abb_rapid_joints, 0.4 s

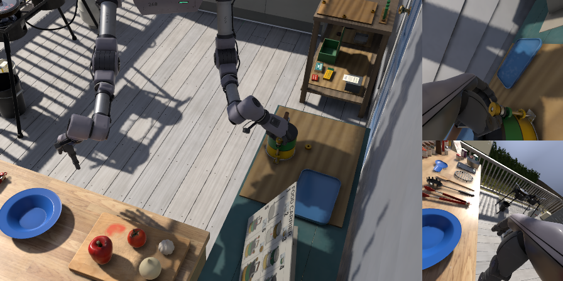R joints 53 6 34 -20 -109 142, 576 -420 261, 13 -3 -99, -84 -53 -9, 96, tips 15 -12 123, 26 105 124, 5 106 125, -16 106 122, -40 102 103. L joints 14 0 70 -46 -78 53, 481 397 149, -28 28 -92, -60 -80 -6, 27, tips 15 -28 124, 23 -71 125, 5 -69 125, -12 -42 58, -27 -38 54. Torso joints 708. Base. Camera 1771 -82 1500, -70 11 -71, 14 99 1
T_ROB_R: MoveAbsJ [52.6,6.0,33.6,-19.9,-108.6,141.7], vmax, fine, tool0;
T_ROB_R: g_MoveTo 96.0;
T_ROB_R: Set_thumb [15.0,-12.1,123.1];
T_ROB_R: Set_index [25.9,105.4,124.4];
T_ROB_R: Set_middle [5.0,106.3,125.3];
T_ROB_R: Set_ring [-16.1,106.2,121.7];
T_ROB_R: Set_little [-39.7,102.0,103.2];
T_ROB_L: MoveAbsJ [14.1,0.1,70.0,-46.2,-78.0,53.3], vmax, fine, tool0;
T_ROB_L: g_MoveTo 27.1;
T_ROB_L: Set_thumb [15.0,-27.8,123.7];
T_ROB_L: Set_index [22.6,-70.9,125.4];
T_ROB_L: Set_middle [5.0,-68.9,124.7];
T_ROB_L: Set_ring [-11.6,-41.6,58.0];
T_ROB_L: Set_little [-27.2,-37.6,53.6];
Set_torso [708.2];
Set_base [0.0,0.0,0.0];

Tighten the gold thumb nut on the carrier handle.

T_ROB_R: MoveAbsJ [52.4,6.1,33.9,-19.9,-108.9,141.6], vmax, fine, tool0;
T_ROB_R: Set_thumb [15.0,-12.0,123.1];
T_ROB_L: MoveAbsJ [32.6,1.3,42.5,-39.5,-98.3,85.6], vmax, fine, tool0;
T_ROB_L: g_MoveTo 22.4;
T_ROB_L: Set_thumb [15.5,-29.7,124.2];
T_ROB_L: Set_index [21.6,-65.6,125.5];
T_ROB_L: Set_middle [5.0,-64.8,125.7];
T_ROB_L: Set_ring [-11.6,-39.7,65.8];
T_ROB_L: Set_little [-27.2,-37.7,59.4];
